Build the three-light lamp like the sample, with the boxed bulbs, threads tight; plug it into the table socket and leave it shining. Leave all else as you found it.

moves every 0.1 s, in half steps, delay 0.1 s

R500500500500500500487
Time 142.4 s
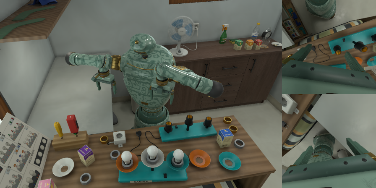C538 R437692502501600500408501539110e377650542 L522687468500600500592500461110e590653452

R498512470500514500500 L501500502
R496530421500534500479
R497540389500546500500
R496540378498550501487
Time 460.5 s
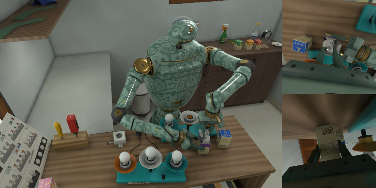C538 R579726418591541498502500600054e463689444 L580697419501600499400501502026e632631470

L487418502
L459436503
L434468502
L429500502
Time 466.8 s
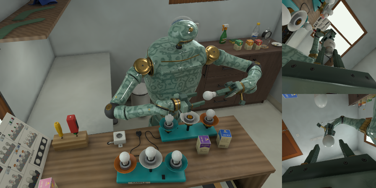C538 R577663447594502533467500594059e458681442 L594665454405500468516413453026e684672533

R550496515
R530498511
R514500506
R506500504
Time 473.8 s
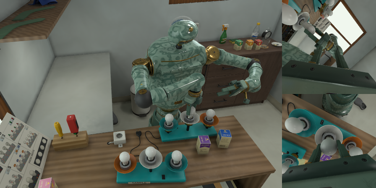C538 R565694452500600500582500557048e499648426 L601665456405500467516414452042e685669539

R502502504500606500500
R502500504500606500500
R502500504499606498500
R502500504499606498500
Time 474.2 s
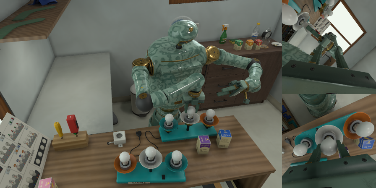C538 R565694452500600500598500482048e500654426 L601665456405500467516414452042e685669539

R502500504499606498500
R502500504499606498500e503514501
R504500503499606498500e500504500
R504500503499604498500e500504500
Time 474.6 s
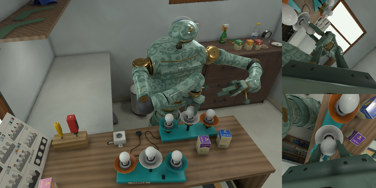C538 R565694452499600500556501417048e500657427 L601665456405500467516414452042e685669539

R504500503499606498500
R504498503497606499500
R504498503497606499500
R504498503496598497500e516548510
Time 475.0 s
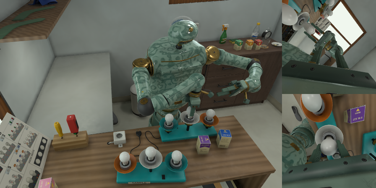C538 R565694452499600501480501402048e501662427 L601665456405500467516414452042e685669539

R504498503499562498500
hold
R505498504501504497500
hold
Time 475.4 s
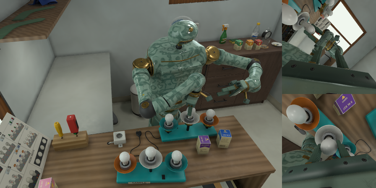C538 R565694452499600500454499411048e503666428 L601665456405500467516414452042e685669539

hold
R501498502500500500500
hold
hold
hold
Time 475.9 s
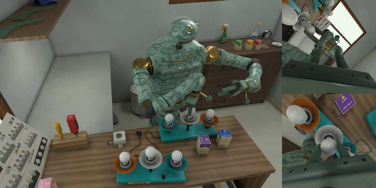C538 R565694452499600500454500411048e503666428 L601665456405500467516414452042e685669539

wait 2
R500498500
hold
R501498502500500500510
R501498502502472499500
R504498503502428499500e493472495
R501500502500402500500
R499500503500396500500
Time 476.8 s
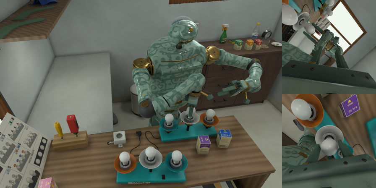C538 R566694452500600500488500401058e502662427 L601665456405500467516414452042e685669539

R499500503501394502500
R500498500501394502500
R500498500500394500500
R498500501502396499500
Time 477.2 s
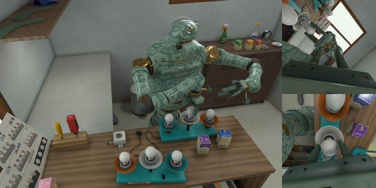C538 R566694452499600500563500422058e500654427 L601665456405500467516414452042e685669539

R498500501502394499500
R500498500500394500500
R500498500500394500500
R500498500501396502500e500478500
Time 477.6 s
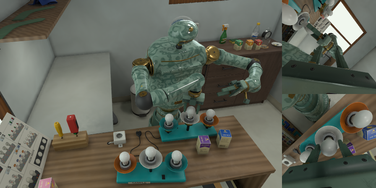C538 R566694452500600500600500492058e499647426 L601665456405500467516414452042e685669539

R498500501501396502500
R501500502500394500500
R500498500500394500500
R498498501502394499500
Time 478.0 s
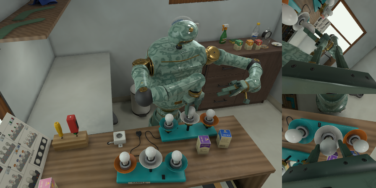C538 R566694452500600499575500566058e499642427 L601665456405500467516414452042e685669539

R500498500502394499500
R500500500500394500500
R501500502500394500500
R499498503501394502500
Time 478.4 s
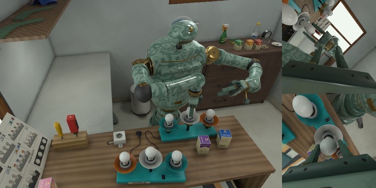C538 R566694452500600500504500600058e498636427 L601665456405500467516414452042e685669539

R498498501501394502500
R500498500502394499500
R500500500502394499500
R498500501501394502500
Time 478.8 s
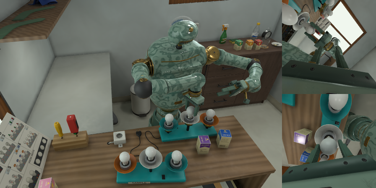C538 R566694452501600500431500572058e498631428 L601665456405500467516414452042e685669539

R500498500500394500500
R501498502502394499500
R498498501501394502500
R498500501501394502500
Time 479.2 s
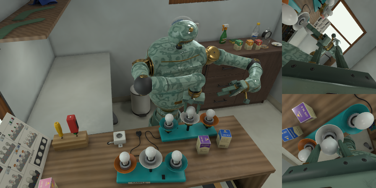C538 R566694452500600500400500500058e498627430 L601665456405500467516414452042e685669539

R501500502500394500500
R501500502502394499500e502494504
R500498500501394502500
R500498500501396502486
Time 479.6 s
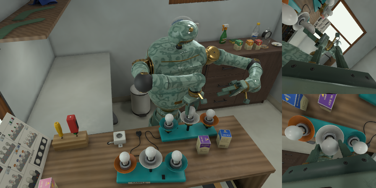C538 R566694452500600500431500428058e499625430 L601665456405500467516414452042e685669539

R500500500500452500500
R498500501499538498500
R500500504500592500500
R500500504500610500500
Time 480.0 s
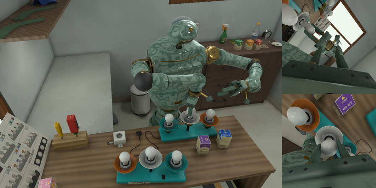C538 R566694452500600500439500421049e498625430 L601665456405500467516414452042e685669539

R501500506500612500495
R501500506500612500500
R503500505500612500500
R504500507499612498500
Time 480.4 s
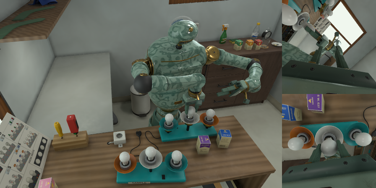C538 R566694451500600500400500492048e498628429 L601665456405500467516414452042e685669539

R504500507499612498500e501528493
R505500506499612498500
R507500505499612498500
R507500505499610498500
